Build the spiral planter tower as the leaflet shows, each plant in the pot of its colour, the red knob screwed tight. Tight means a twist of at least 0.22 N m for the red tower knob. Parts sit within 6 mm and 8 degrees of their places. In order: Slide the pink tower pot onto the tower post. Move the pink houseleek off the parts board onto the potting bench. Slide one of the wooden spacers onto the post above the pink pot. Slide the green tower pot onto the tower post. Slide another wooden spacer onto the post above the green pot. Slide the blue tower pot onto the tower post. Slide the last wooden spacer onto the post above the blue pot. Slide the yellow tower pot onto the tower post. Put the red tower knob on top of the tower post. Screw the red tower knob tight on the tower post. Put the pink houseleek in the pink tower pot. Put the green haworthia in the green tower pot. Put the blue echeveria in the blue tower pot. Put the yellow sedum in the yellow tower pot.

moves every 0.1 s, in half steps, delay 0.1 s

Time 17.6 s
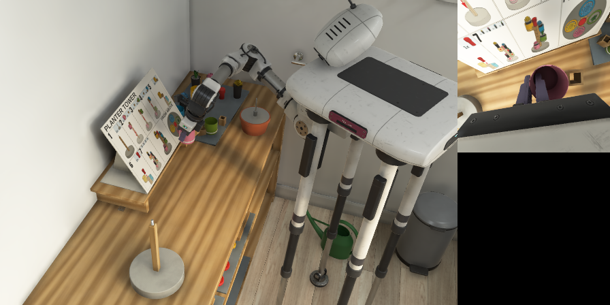C541 R473792601465593514536500593009e532748675

R491482412500462500500e463502456
R492484410500460500500
R494484410499460502500
R495482413498462501500
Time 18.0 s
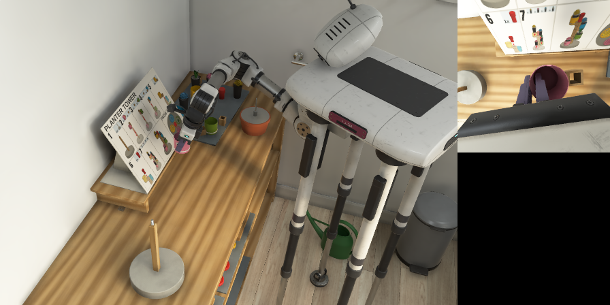C541 R472789582463593504508499600009e523749665

R495482413498462499500
R497484411500460500500
R497484411499460502500
R499484412499460502500
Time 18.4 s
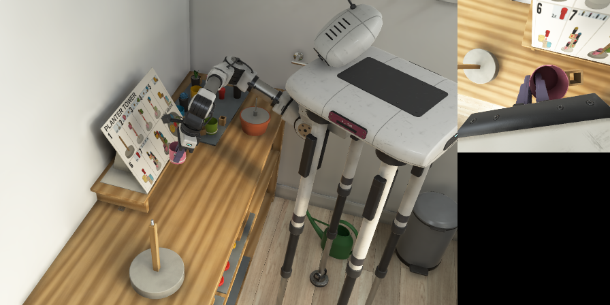C541 R471785564464593493480500598009e517749654

R501484413500462500500
R504484411500462500500
R506482412498460499500
R508482412498460499500
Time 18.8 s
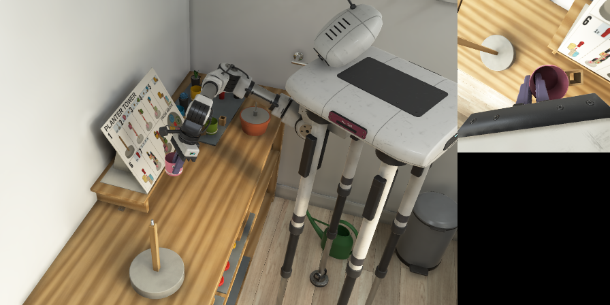C541 R472782545467593483453500588009e513749641

R508482412499462502500
R509482413499462502500
R513482414500460500500
R515482415500460500500
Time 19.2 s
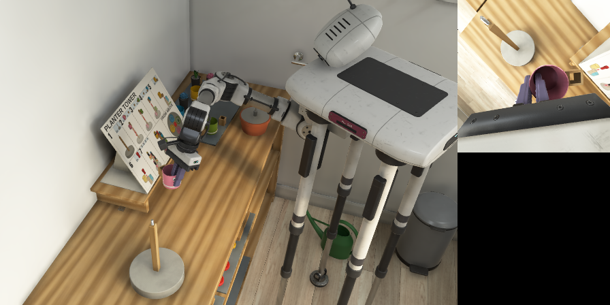C541 R474778527473593474430500572009e510750627

R518482413499462502500e493510425
R520482414498462501500
R522482419498462499500
R523482423500464500500
